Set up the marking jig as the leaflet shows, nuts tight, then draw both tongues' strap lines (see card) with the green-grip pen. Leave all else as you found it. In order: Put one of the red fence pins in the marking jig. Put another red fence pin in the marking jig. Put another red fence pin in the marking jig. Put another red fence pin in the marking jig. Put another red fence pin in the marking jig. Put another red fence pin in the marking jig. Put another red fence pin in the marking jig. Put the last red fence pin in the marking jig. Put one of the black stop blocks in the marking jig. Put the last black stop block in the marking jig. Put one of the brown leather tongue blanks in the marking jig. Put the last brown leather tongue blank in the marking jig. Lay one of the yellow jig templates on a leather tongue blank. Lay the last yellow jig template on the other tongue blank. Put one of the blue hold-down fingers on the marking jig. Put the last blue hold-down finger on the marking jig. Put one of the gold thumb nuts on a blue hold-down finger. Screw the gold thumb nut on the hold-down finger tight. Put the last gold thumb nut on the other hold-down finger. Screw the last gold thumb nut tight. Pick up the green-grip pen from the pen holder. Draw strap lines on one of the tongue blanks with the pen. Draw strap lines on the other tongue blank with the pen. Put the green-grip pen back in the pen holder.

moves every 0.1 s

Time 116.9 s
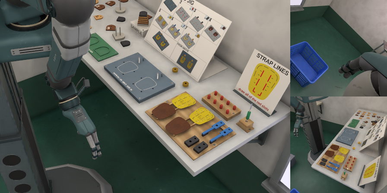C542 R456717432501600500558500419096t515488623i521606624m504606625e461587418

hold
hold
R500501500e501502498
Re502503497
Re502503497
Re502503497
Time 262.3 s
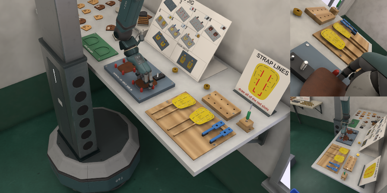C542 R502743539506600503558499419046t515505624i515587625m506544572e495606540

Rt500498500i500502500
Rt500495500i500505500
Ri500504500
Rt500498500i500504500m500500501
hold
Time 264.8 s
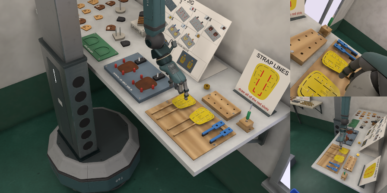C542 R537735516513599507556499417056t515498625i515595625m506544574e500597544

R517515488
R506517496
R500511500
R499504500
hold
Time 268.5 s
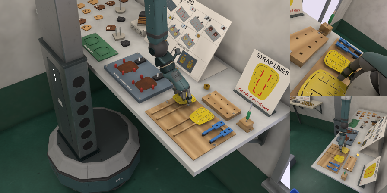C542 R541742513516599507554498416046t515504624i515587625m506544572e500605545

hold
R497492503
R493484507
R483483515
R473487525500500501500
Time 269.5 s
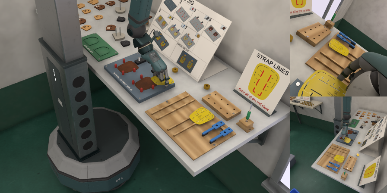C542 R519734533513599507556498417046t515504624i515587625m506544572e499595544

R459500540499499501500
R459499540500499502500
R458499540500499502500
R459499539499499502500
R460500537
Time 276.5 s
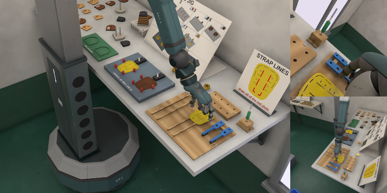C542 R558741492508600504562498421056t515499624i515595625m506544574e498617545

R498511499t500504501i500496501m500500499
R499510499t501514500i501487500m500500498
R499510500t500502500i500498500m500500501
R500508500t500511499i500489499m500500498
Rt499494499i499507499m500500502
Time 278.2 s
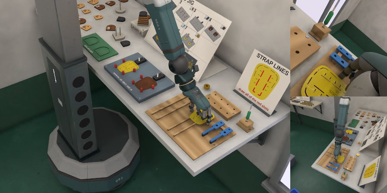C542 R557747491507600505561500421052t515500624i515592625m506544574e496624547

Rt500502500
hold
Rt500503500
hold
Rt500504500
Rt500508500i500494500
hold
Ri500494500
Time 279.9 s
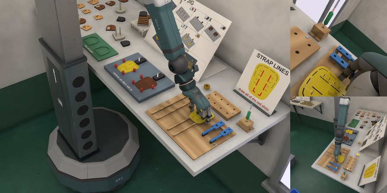C542 R557747491508600505561499421047t515503624i515585625m506544573e496624546

hold
R500501500
R500500500
R500496500
R500491500
R501488499
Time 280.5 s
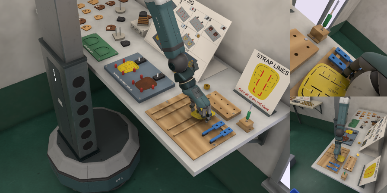C542 R557744491508600504561499421042t515507625i515584625m506544572e497621546

R500490500
R500494500t500501500
Rt500499500i500499500m500500502
Rt500499500m500500501
Rm500500499
Rm500500499
Rt500498500i500503501
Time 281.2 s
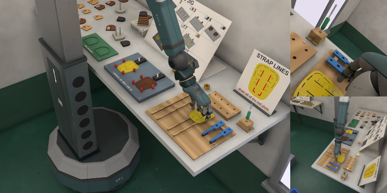C542 R557742491508600504561498421042t515507625i515583625m506544573e497618545

Rt500494500i500508501m500500501
Rt500492500i500511500m500500502
hold
Ri500505499
Ri500502500
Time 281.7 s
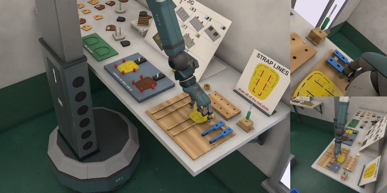C542 R557742491508600504561498421055t515499625i515594625m506543574e497618545

hold
hold
hold
R500497503501501499500
R501495506501502498500
R501495504
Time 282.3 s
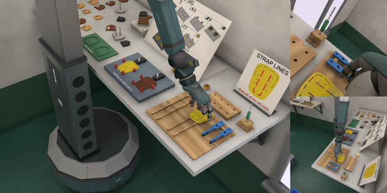C542 R557741493510599505559498420056t515498625i515595626m506543574e498616545

hold
hold
hold
R500505501t500504500i500496500
R500510501500501499500
R500512500t500501500i500499500
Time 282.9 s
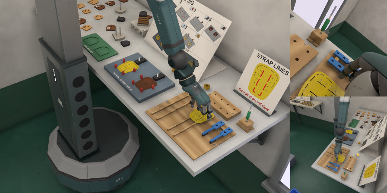C542 R557743493511599505559498419052t515501625i515592626m506543574e498618546

R500510500t500506500i500494500m500500499
R499509501t500499500i501500500m499500500
R500508500t500510500i500490500m500500498
Rt500498500i500502500m500500501
hold
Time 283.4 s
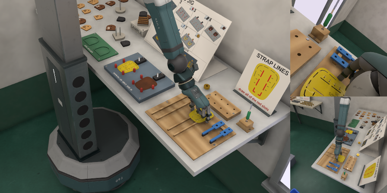C542 R557746493511599505559498419047t515503625i515587626m506543573e497623547

R500503500i500505500m500500501
hold
hold
hold
Rt500500499
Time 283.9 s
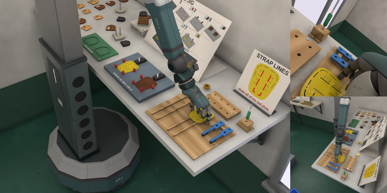C542 R558746493511599506559498419050t515502625i515592626m506544575e497623547

hold
hold
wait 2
Rt500507501i500497500
hold
Ri500497500
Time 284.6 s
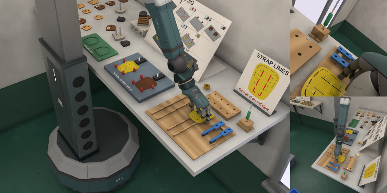C542 R557746493511599506559498419048t515504624i515589626m506544575e497623547

Ri500497499
Ri500497500
Ri500496500
Rt500502500i500499500m500500499
hold
Rm500500498
Rt500503500i500499500
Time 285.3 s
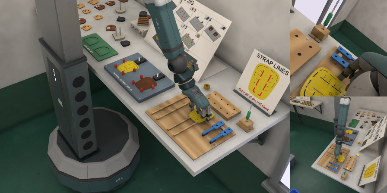C542 R557746493511599506559498419047t515503624i515587625m506544574e497623547

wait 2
Rt500504500
R500502500
hold
R500501500i500498500
R500499500
R500496499t500504501
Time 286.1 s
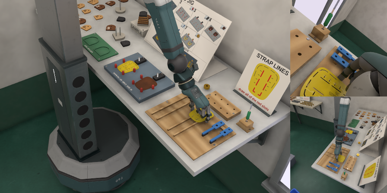C542 R557746493511599506559498419046t515504624i515587625m506544572e497622547

R500491499
R500489500
R500490501
R500494501
hold
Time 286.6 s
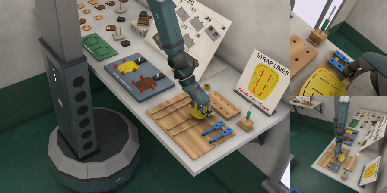C542 R557742493511599505559498419046t515505625i515587625m506544572e498617546

hold
hold
R497493502
R494486505
R486483511500500501500
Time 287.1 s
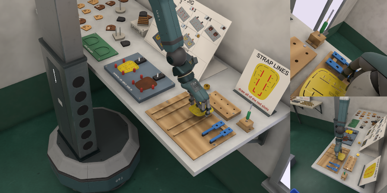C542 R555738494511599505559497419046t515505625i515587625m506544572e498612545

R477485519
R469490526500500501500
R463496531
R461498533500500502500
R460499534
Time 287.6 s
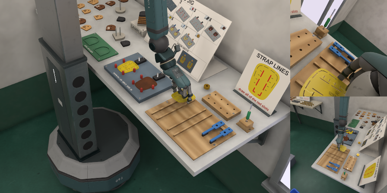C542 R537734509509599504559498419046t515505625i515587625m506544572e498598543

R460499533
R460499533500500502500
R461499533
R461499533
R461499533501501502500
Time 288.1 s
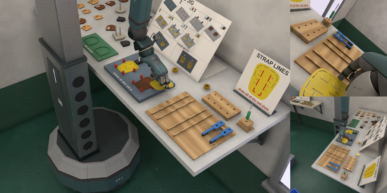C542 R516733527507600504559499419046t515505625i515587625m506544572e497593541

R463499531
R469502526500501501500
R475506521
R483509514500500501500
R490510508
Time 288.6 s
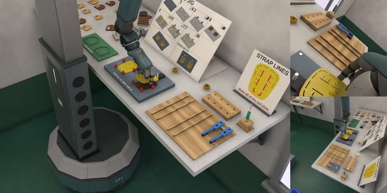C542 R502736538506600504558500418046t515505625i515587625m506544572e495598540

R495508504
hold
hold
hold
R501504500
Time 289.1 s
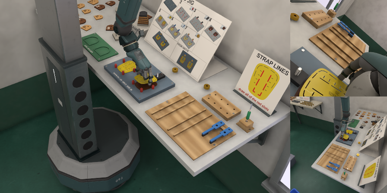C542 R501737539505600504558500418046t515505625i515587625m506544572e495600540

R501508500
R501508500501501500500
R500507500
R500506500
R500506501
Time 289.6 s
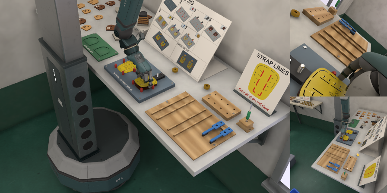C542 R502741539506600505557501418046t515505625i515587625m506544572e495603540

R501506501
R501506501
hold
hold
hold
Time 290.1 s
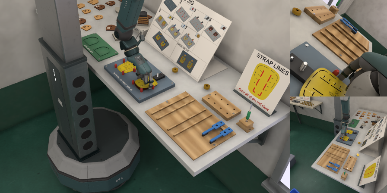C542 R502743539506600505557501418046t515505625i515587625m506544572e495606540

Rt500501500i500499500
Rt500499500i500499500
Rt500498500i500502500
Rt500496500i500505500
Ri500504500
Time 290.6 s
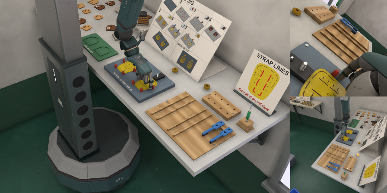C542 R502743539506600505557501418050t515502625i515590625m506544572e495605540

Rt500499500i500504500m500500501
hold
hold
R500495500m500500501
R500486500t500499500
R501479500
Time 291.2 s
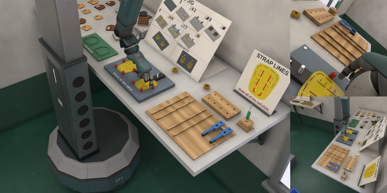C542 R502739539506600505557501418052t515501625i515593625m506543574e495603540

R501478500
R500483500
R500492500
hold
hold
hold
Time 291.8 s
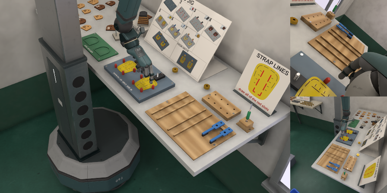C542 R502734539506600505557501418052t515501625i515593625m506543574e495596540

R500497500
R500494500
hold
R500499501500500500500
hold
hold
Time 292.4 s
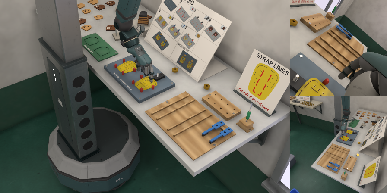C542 R502732539506600505557501418052t515501625i515593625m506543574e495595540

hold
B499500505
B496500514
B493500525
B490500535
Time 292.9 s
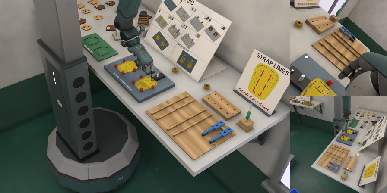C542 R503732542506600505561501421052t515501625i515593625m506543574e496595542

B488500545
B486499553
B484499561
R500499501 B481499567
B480499572
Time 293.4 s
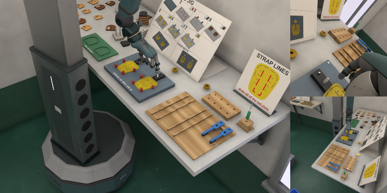C542 R507732553504600506575501434052t515501625i515593625m506543574e500595552

R500500500 B479498576
B478498580
B477498581
B477498581
B478498580
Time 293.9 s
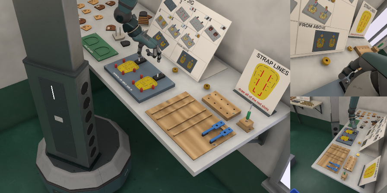C542 R507732570503600507591501459052t515501625i515593625m506543574e501595567

B479498577
B480498574
B481499569
B482499563
B484499556
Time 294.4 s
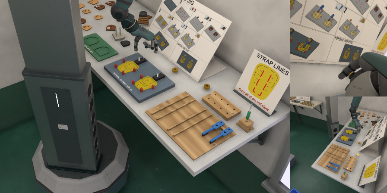C542 R503732585500600508599501487053t515501625i515593625m506543574e498595580

B486499549
B489499540
B492499530
B495499520
R500500500 B497500510
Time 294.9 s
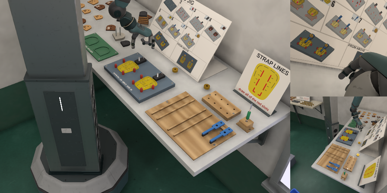C542 R500732592499600508600501499053t515501625i515593625m506543574e496595586

B495500498
B485500483
B471500466
R501499496 B458502450
B448503437
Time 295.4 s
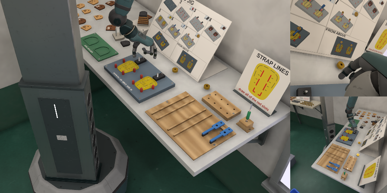C542 R503732567500600507599501488053t515501625i515593625m506543574e497594568

B441503432
B437504430
R499500500 B438504428
B442504433
B449503443
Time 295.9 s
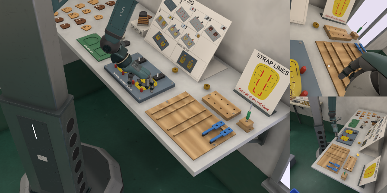C542 R497732513502600507593501464053t515501625i515593625m506543574e492594514

B460502455
B473501470
R500500502 B487501485
hold
R501500502
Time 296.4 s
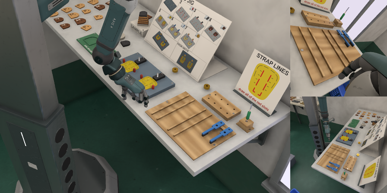C542 R493732497503600507590501457053t515501625i515593625m506543574e486594494

hold
hold
R509500497501502499500t500503500i500496500 B500500500
R520500495502504498500t500511500i500487500
R531501491504506496500i500487500
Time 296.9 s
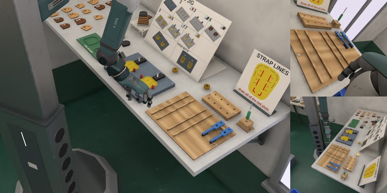C542 R498732496505599509589500454042t515507625i515585625m506543574e486594495

R540501487505509495500t500510500i500488500
R546501486506510494500t500510500i500488500
R548500485506510493500t500510500i500489500
R549501485506510493500t500509500i500495500
R548501485507510494500t500498500
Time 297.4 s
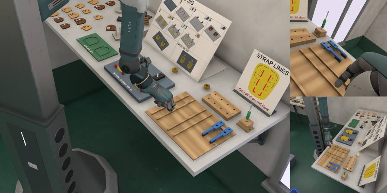C542 R524733489519596519579497438021t515520625i515571625m506543574e486595495

R548501485507510494500t501505499i501491499m500500499
R549501485507509493500t500504500i500498500m500500501
R548501485507509493500t501510498i501493498m500500499
R548501485507509493500t500503500i500503500m500500501
R548501485507509492500
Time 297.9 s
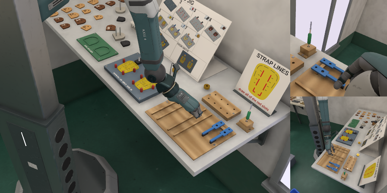C542 R551733482534590527567498425014t516526624i516566624m506543574e486603495

R547502485507509492500i499504501
R542504486507508493500
R535507488506507495500
R520512492503504497500
R507515496
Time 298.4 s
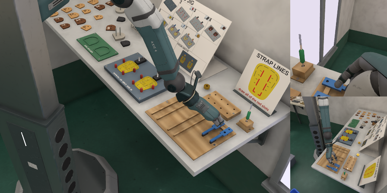C542 R569737477544584532558500418016t515525624i515569625m506543574e484618497

R500511498500501499500
hold
hold
hold
hold
hold
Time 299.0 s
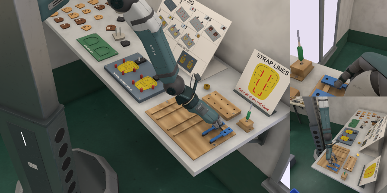C542 R569739476545583532557500418016t515525624i515569625m506543574e483622497

R499506499499499501500
R498513498
R498516498
R499514499
R500508499
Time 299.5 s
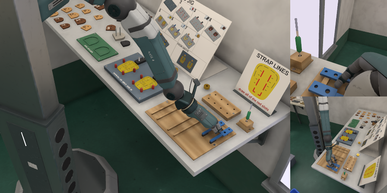C542 R569745476544584531558500418016t515525624i515569625m506543574e481629497

hold
hold
Rt500505500i500495500
Ri501490500
Rt500505500
Rt500504500i500495500
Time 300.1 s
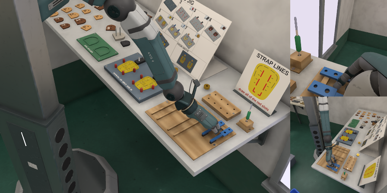C542 R569746476544584531558500418010t515528625i516562626m506543574e480630497

Rt500504499i500498499
Rt501510497i501492497m500500497
Rt501516495i502486495
Rm500500497
Rt501516496i502485495m500500497
Rm500500497
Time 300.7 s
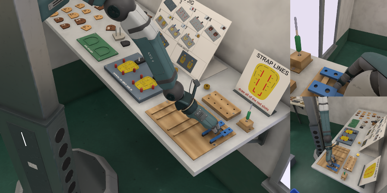C542 R569746476544584531558500418007t515530624i515562625m506544571e480630497

Rm500500497
Rt501515495m500500497
hold
R500499500m500500497
R500493500
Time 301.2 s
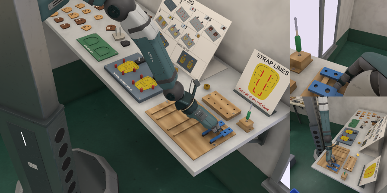C542 R569745476544584531558500418007t515531624i515562625m506544566e481630497

R498486501m500500497
R489482504
R478483508
R466489513m500501498
R456495517
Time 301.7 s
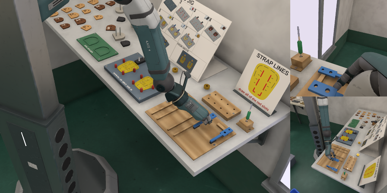C542 R560738478545584531558500418007t515531624i515562625m507544564e485615496

R451498518
R450499519501500500500
R450500519
R451500519501500500500
R450500519
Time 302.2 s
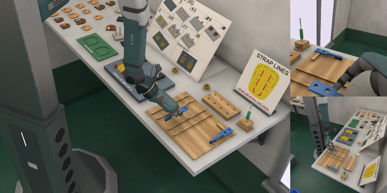C542 R531737488545584531557500418008t515531624i515562625m507545562e486607495

R450500519
R451500519
R451499519
R450499519
R450500519
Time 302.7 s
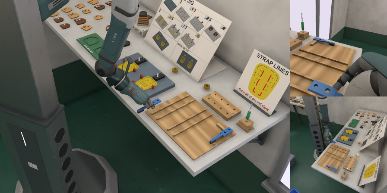C542 R504736498545584531557500418008t515531624i515562625m507545562e486608495

R450500519
R451500519
R450500519
R450500519
R452499518500499500500
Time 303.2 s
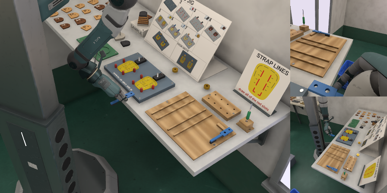C542 R478735507545584531557500418008t515531624i515562625m507545562e484619496

R456500517
R464500514500499500500
R474500510
R486500505
R495500502500500500500
